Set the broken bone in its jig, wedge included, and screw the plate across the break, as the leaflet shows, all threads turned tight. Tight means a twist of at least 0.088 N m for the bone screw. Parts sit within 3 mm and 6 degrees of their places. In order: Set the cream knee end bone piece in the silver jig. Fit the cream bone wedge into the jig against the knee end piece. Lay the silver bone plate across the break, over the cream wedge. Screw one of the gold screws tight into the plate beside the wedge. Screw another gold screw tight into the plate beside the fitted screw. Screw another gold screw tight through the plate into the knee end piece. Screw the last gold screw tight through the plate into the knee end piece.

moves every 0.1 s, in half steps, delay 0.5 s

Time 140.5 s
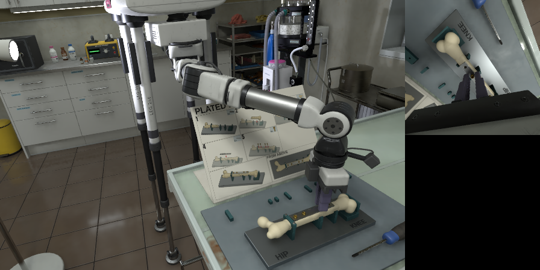C526 R563622377499600501516501401013e494552433

R500500500502386500500
R500500500502386500500
R500500500500388500500
R500500500500396500500
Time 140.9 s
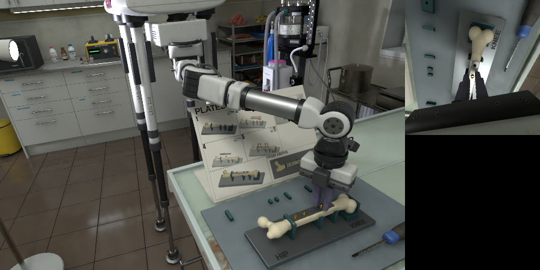C526 R564622377499600501578501437013e494554433

R500500500500434500500
R500500500500474500500
hold
hold
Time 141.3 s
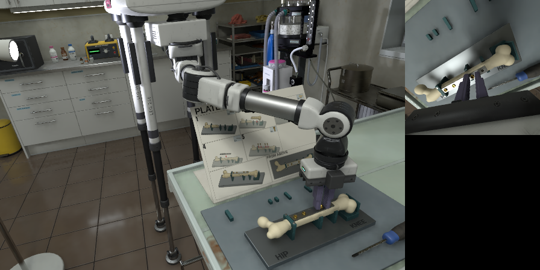C526 R563622377500600501599500516013e493555433

hold
R500498500500502500487
hold
R500500500500500500500
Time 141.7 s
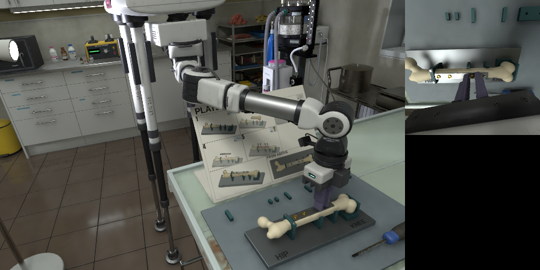C526 R563622377500600501584500554013e493556433

hold
hold
hold
R500500500500508500500
R500500500500546500500
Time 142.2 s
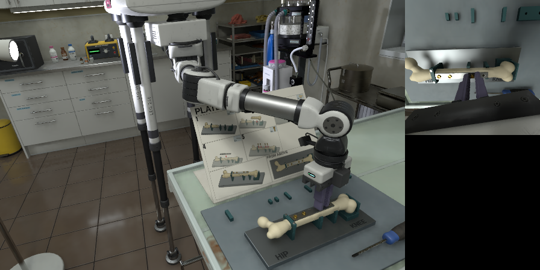C526 R563621377500600501585500553009e493556433

R500500500500588500500
R500500500500608500500
R500500500500612500500e502488502
R500500500500614500500
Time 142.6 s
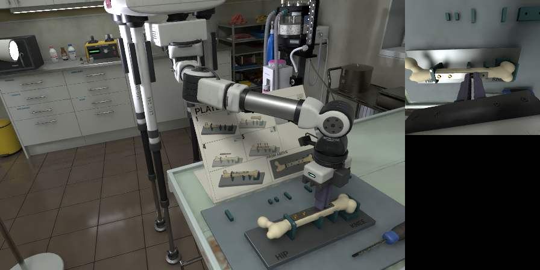C526 R563621377500600501585500553007e493556433

R500500500498614500500
R500500500498612500500
R500500500500612500500
R500500500500614500500
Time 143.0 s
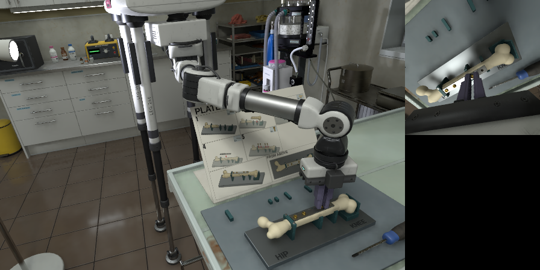C526 R563622377500600501600500492007e493555433

R500500500498614500500
R500500500498612500500
R500500500500612500500
R500500500500614500500
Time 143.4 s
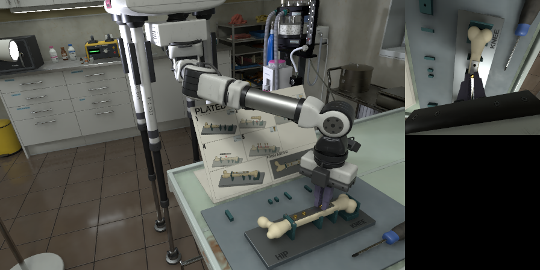C526 R564622377500600501561501421007e494553433

R500500500500614500500
R500500500498612500500
R500502500498612502500
R500502500500614500500
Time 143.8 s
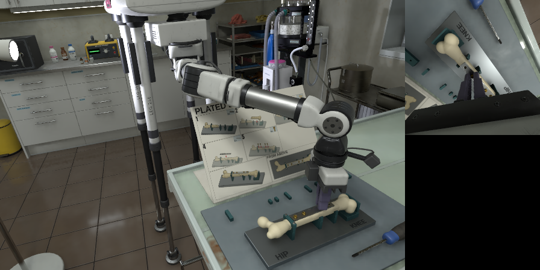C526 R564622377500600501482501402007e494552433

R500500500500614500500
R498500498500612500500
R500502500500612500500
R500502500498614502500e509486505
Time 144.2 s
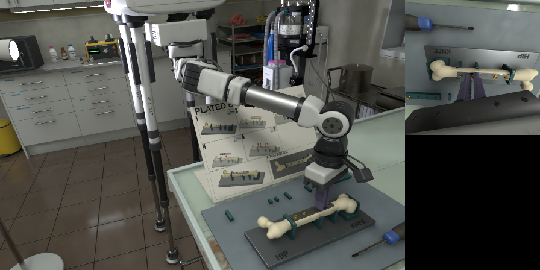C526 R564622377500600500410500457007e495550434

R500502500500614502500
R500502500500612500500
R500502500500612500500
R500502500500614500500
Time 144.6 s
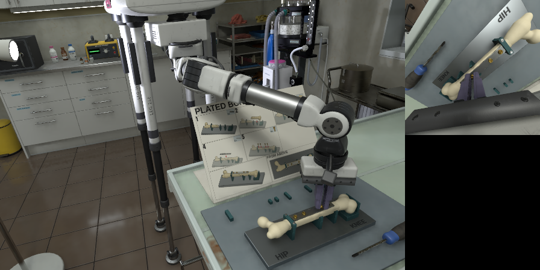C526 R564622377500600501404500529007e495548434

R500502500500606500510
R500500500500566502505
R500500500500524502500
hold
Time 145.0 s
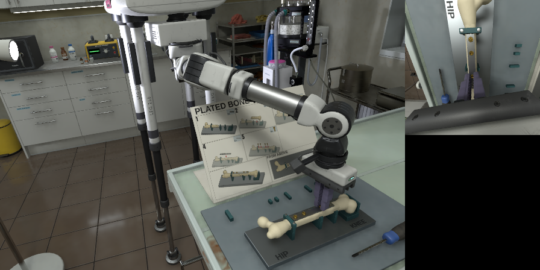C526 R564622377500600501467499594007e496545435

hold
hold
hold
hold
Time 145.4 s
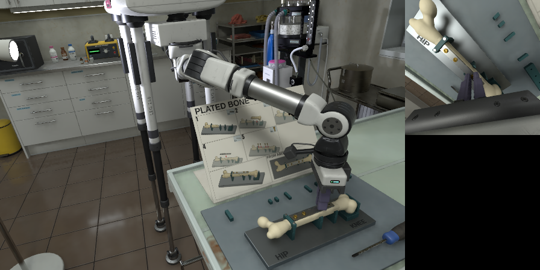C526 R564622377499600501517499599007e497544435

hold
hold
R500496500500494500500
R500496500500456500500
R500498500500416500500
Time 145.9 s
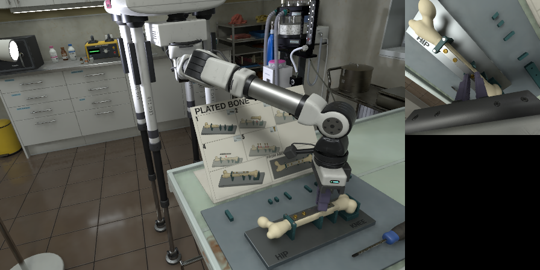C526 R564622377499600501517499599012e497544435

R500502500500396500500
R500500500500392500500
R500500500502392500500
R500500500502392500500
R500500500500392500500
